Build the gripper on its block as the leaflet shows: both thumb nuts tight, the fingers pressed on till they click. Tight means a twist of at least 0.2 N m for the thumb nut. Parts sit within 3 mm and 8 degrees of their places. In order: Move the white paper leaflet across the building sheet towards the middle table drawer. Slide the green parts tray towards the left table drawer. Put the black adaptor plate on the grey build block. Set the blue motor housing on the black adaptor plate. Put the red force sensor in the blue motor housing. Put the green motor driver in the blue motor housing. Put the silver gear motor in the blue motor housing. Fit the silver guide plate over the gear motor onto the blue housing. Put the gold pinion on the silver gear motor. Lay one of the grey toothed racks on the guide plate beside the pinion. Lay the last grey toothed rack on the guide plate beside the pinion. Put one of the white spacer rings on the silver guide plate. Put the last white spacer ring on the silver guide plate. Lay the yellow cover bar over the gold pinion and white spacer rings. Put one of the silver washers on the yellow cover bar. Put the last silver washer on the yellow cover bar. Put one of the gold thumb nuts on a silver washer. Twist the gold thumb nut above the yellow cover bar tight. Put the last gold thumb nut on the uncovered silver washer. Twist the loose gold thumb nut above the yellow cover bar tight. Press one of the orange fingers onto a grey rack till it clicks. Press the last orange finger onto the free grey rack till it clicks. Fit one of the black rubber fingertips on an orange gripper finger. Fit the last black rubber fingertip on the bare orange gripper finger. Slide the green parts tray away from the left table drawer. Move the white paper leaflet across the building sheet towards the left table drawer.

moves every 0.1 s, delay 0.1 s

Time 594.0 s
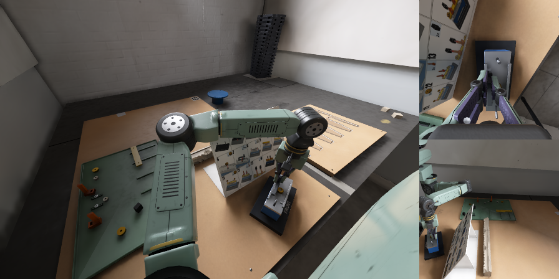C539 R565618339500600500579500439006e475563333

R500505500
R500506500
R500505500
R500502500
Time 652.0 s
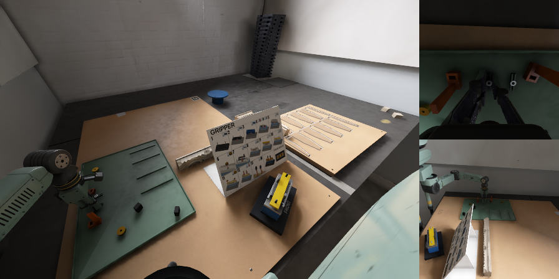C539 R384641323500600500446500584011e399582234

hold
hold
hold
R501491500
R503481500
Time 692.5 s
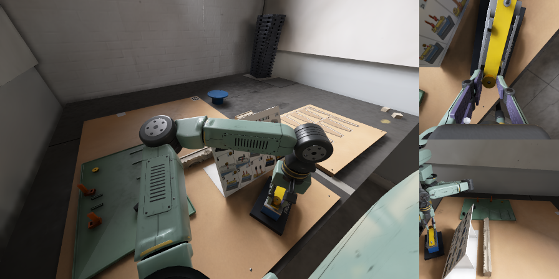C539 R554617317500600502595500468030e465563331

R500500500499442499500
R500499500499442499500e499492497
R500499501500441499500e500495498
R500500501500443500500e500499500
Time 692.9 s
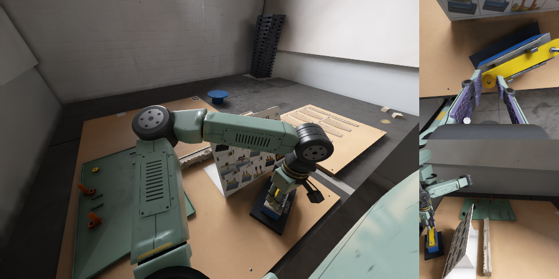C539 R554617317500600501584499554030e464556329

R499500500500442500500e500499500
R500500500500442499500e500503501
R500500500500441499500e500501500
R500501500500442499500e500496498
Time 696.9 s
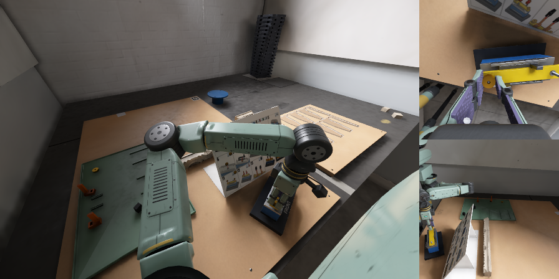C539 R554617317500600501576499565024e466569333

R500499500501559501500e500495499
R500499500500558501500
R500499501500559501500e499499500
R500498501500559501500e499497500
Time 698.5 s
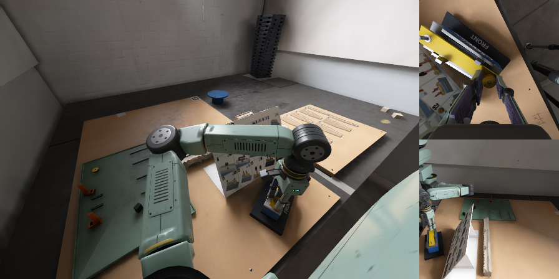C539 R554617317500600501497501400030e466573333

R500500499500486500500
R500501500500463500500
R500501500500447499500
R500500500500443499500
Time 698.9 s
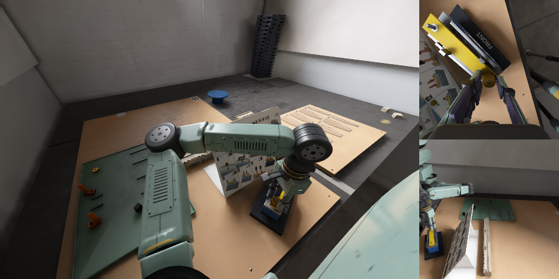C539 R554617317500600501524501403030e466570333

R500500500499443499500
R500500500499441499500
R500500500500442500500e498477493
R500500500500441500500
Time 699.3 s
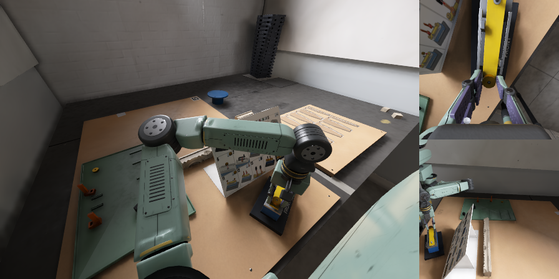C539 R554617317501600501590500457030e465563331

R500500501500442499500
R500500501500443499500e499495498
R500500500500441499500e500500500
R500500500500441499500e500505502
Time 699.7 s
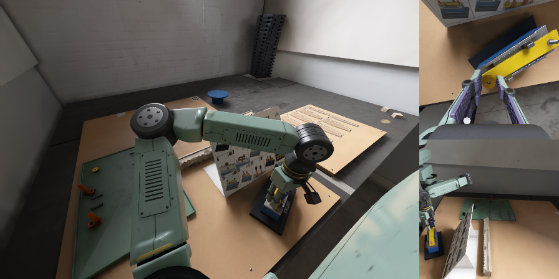C539 R554617317500600502590499543030e464555328

R499500500500441500500e500502501
R500500500500442499500e501503501
R500500500500441499500
R500500500500442499500e500500500
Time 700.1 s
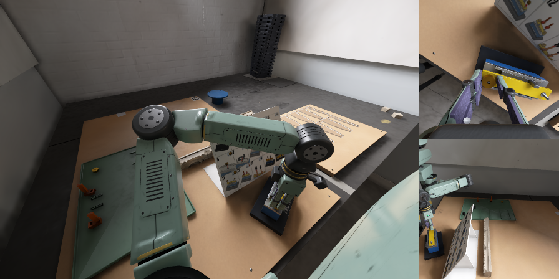C539 R554617317500600502522499597030e465556329

R500500500500442500500e500499500
R500500500499442500500e500505502
R499500500500441500500e499500500
R500500500500442499500e499498499
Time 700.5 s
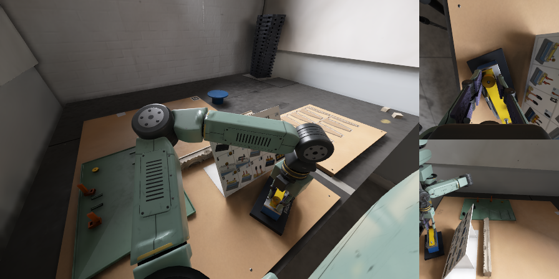C539 R554617317499600501438499578030e465556329

R500500500500442499500e499498499
R500500500500441500500e500503501
R500500499500442500500e500500500
R500500499500442499500e499501500
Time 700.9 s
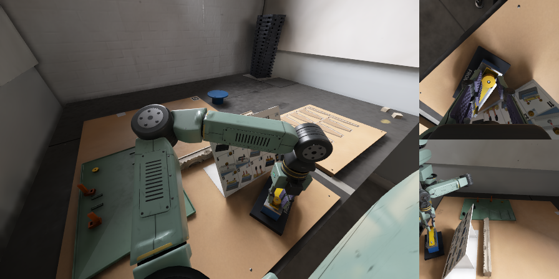C539 R554617317500600501400500500030e464555329

R500500500500442499500e499500500
R500500500500442500500
R500500500500454500483
R500499500500479500500
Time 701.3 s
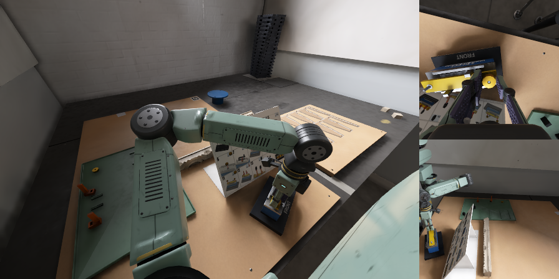C539 R554617317500600501436500423030e464553328

hold
hold
R500500500500500500500
hold
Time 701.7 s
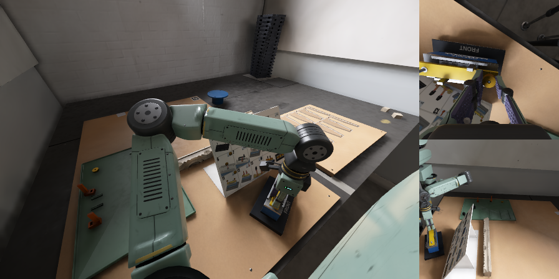C539 R554617317500600501452501412025e464551327

hold
hold
R500500500500513500500e499510504
R500500500500537500500
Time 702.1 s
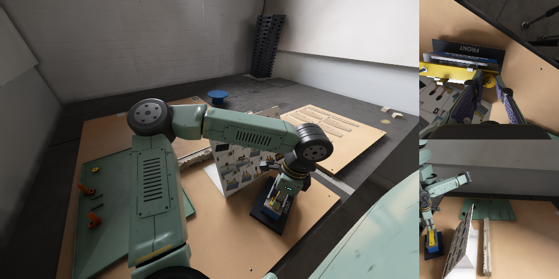C539 R554617317500600501452501412024e464551327

R500500500500553500500
R500500500500558501500
R500500500500559501500e503523508
R500500500500558501500
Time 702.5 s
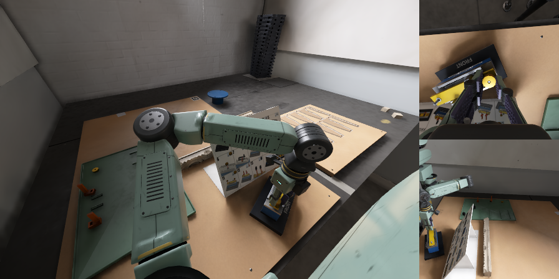C539 R554617317500600501407500464024e465559330

R500500500500558501500
R500500500500559501500
R499500500500558501500
R499500501500558501500e502503501
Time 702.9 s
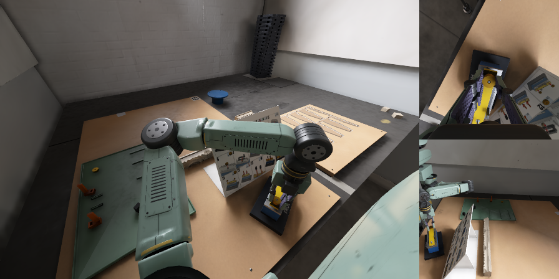C539 R554617317500600501414500551024e466567332

R500500501501557501500
R500500501501558501500e502499500
R500500501501559501500e500495499
R500500501501559501500
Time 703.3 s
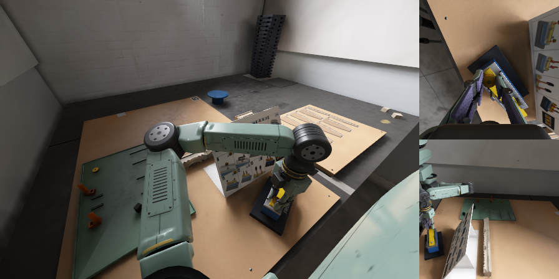C539 R554617317500600500484500599024e466570333

R500500501501558501500e502499500
R500500501501559501500e500494499
R500500501501559501500
R500500501501558500500e499497499
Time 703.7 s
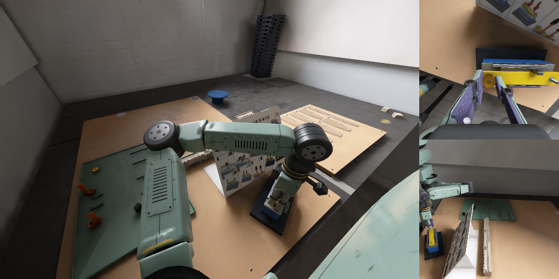C539 R554617317500600501567500574024e466569333

R500500501501559500500
R500500501501558500500e501506501
R500500501501558500500e498497499
R501500501501558500500
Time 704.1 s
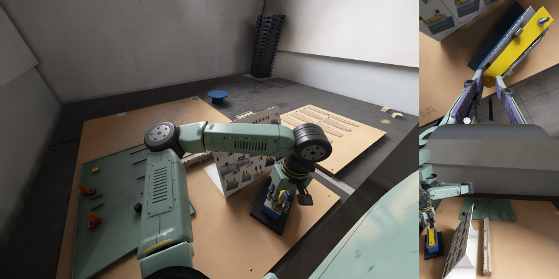C539 R554617316500600501600500493024e466571333

R501500501501558501500e502502501
R500500501501558501500e500494499
R500499500501558500500
R500499500501559500500
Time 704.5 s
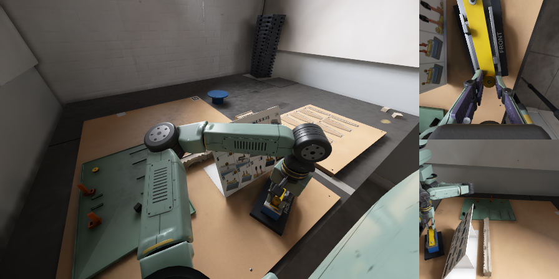C539 R554617316501600500558500419024e466570333

R500499500501546501500
R501499500501521501500
hold
hold
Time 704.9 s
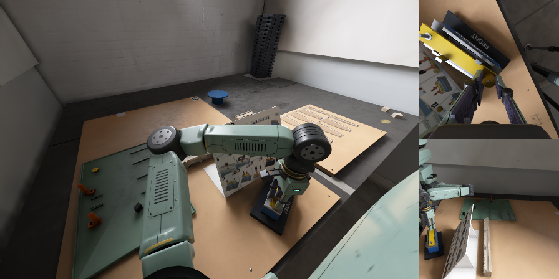C539 R554617317500600500499500400024e467574334

R500499500500500500515
R500499500500500500506
hold
hold
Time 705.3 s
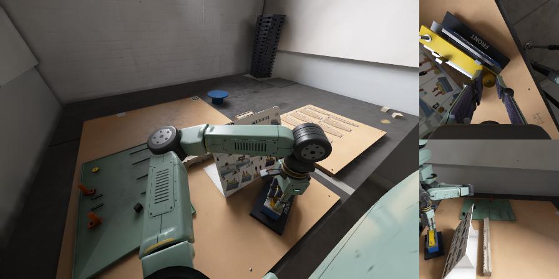C539 R554617317500600500498500400030e467574334

R500501500500495500500
R500501500500475499500
R500500500500454499500
R500500500500443500500
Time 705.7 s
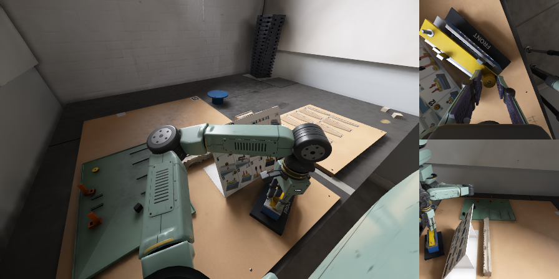C539 R554617317500600500514500401030e466573333

R500500500500442500500
R500500500500441499500
R500500500500441499500
R500500501500441499500
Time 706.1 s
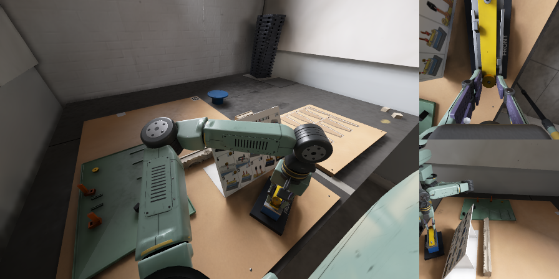C539 R554617317500600501585500447030e465565332

R500500500500442499500
R500500500500442499500
R500500500500442499500e500492497
R500500501499441499500e500496498
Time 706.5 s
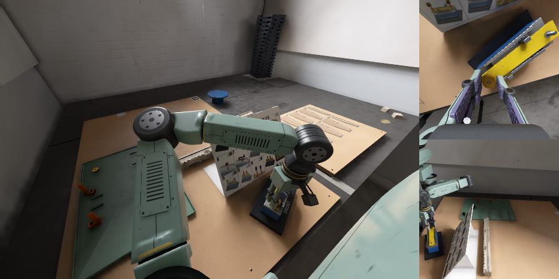C539 R554617317500600502594499533030e464556329

R500500501499442499500e500503501
R499500500500441500500e500500500
R500500500500441500500e501502501
R500500500500442500500e500499500
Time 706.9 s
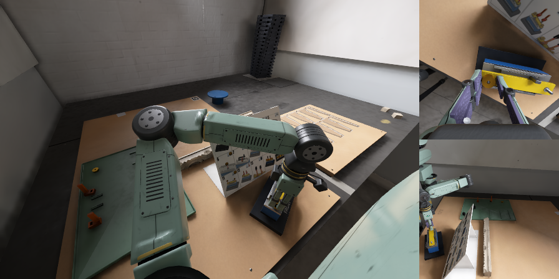C539 R554617317500600501533499595030e465555328

R500500500500442499500e500500500
R500500500500441499500e499500500
R500500500500442499500e500501500
R499500500500442500500e500501500
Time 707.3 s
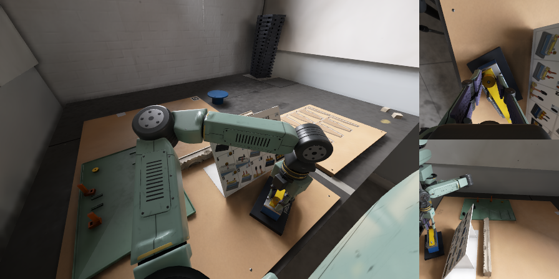C539 R554617317500600501447499585030e464556329

R499500499500441500500e500498499
R500500500500442500500e500500500
R500500500500442499500e500500500
R500500500500441499500e499503501
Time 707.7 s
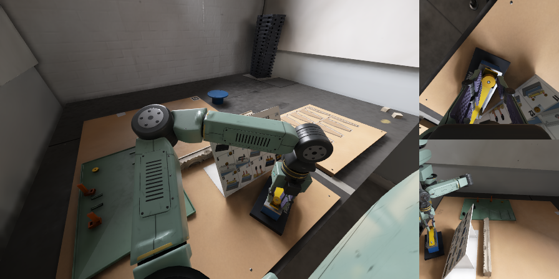C539 R554617317499600501401499513030e464555329

R500500499500442500500
R501500499500443500500e500484494
R500499500500446499483
R500500500500467499500
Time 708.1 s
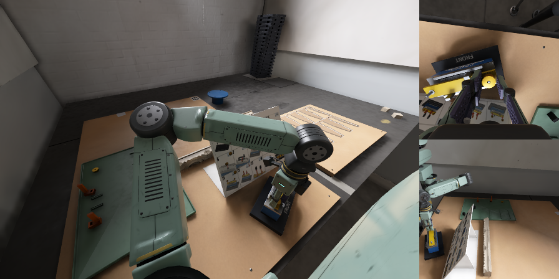C539 R554617317500600501428500430030e464552327

R500500500500488500500
hold
hold
hold
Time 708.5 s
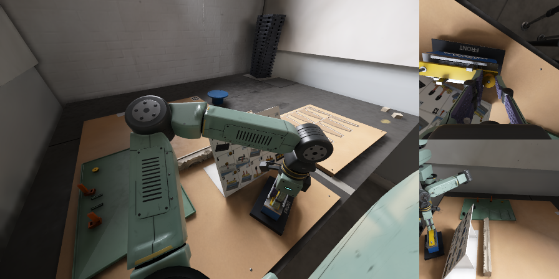C539 R554617317500600501452501412025e464548326

hold
hold
R501500500500504500500
R501500500500525500500
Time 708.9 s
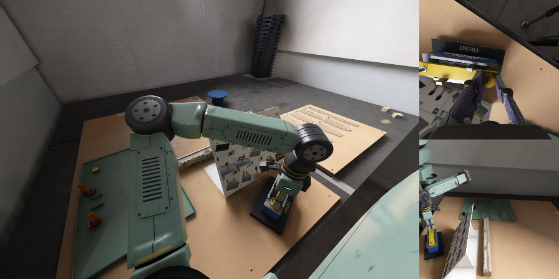C539 R554617317500600501452501412024e464549326

R501500500500546500500
R501500500500557500500
R500500500500559500500e501525509
R500500500499558501500
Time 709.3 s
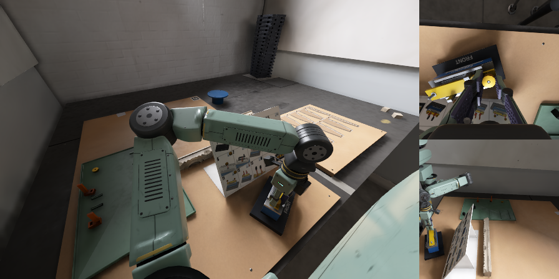C539 R554617317500600501412500453024e464554328

R500500500500559501500
R500500500500557501500
R500500500500558501500e504520506
R500500500500557501500
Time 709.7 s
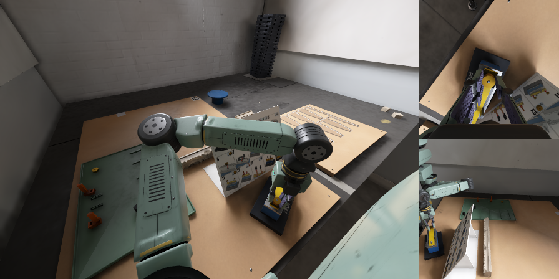C539 R554617317500600501408499538024e465563331

R500500500500558501500
R500500500500557501500e500501501
R500500500500558501500
R500500500501557501500e501499500
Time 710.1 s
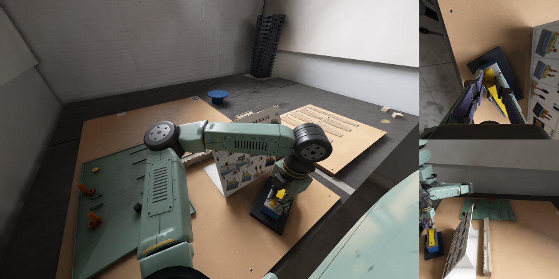C539 R554617317500600501470499595024e466569333

R499500500501559501500e500496499
R499500500500557501500
R499499500500557501500e500500500
R500499500500557501500e500495499
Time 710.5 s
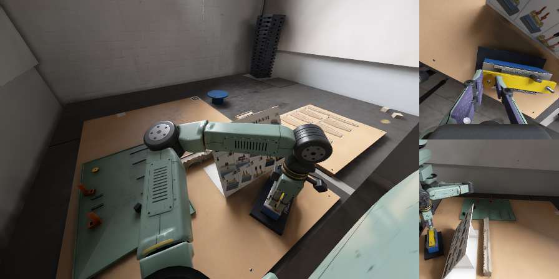C539 R554617317500600501554499584024e466570333

R500499500501557501500
R499500501501559500500e499499499
R500500502500558500500e498497499
R500500502500558500500
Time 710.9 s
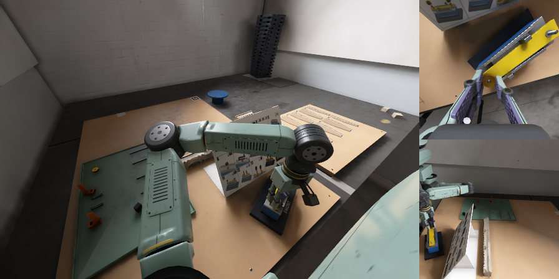C539 R554617316500600501599500512024e466569333

R500500502501558500500e499501500
R500500501501559500500e500497499
R501499501501559500500
R501499501501559501500
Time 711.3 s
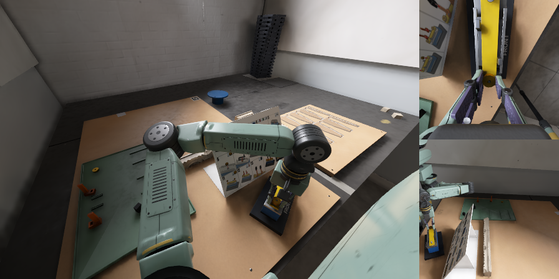C539 R554617316501600501574500432024e466570333

R501499501500555500500
R501499501500541500500
R501499500501523500500
R501500500501512500500
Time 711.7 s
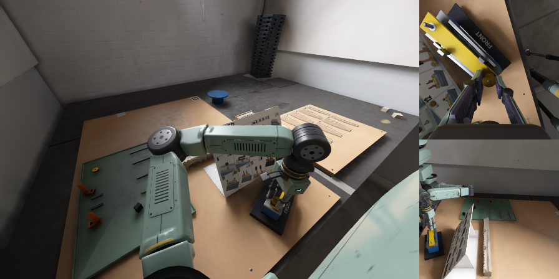C539 R554617317500600500509500400025e467575334

R500500501500504500500
hold
hold
R499500501500503500500
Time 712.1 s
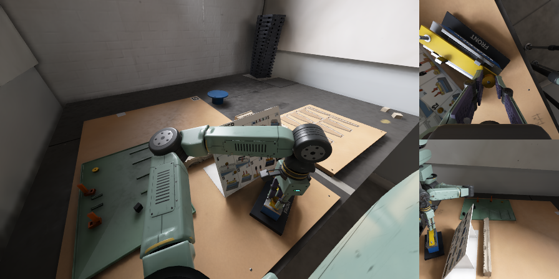C539 R554617316500600501498501400024e467576334

R499500501500506500500
R500500501500508500500
R500500501500507500500
R500500501501504500500
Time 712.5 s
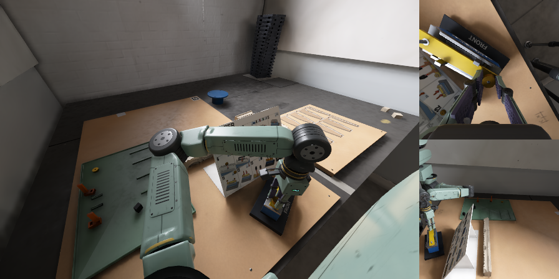C539 R554617316500600500491500400024e467576334

R500500501501502500500
hold
hold
R500500501500500500515
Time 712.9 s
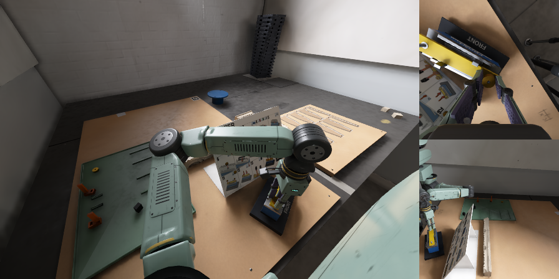C539 R554617316500600500487500401024e468577334

R500500501500500500506
hold
hold
R500500500500488500500
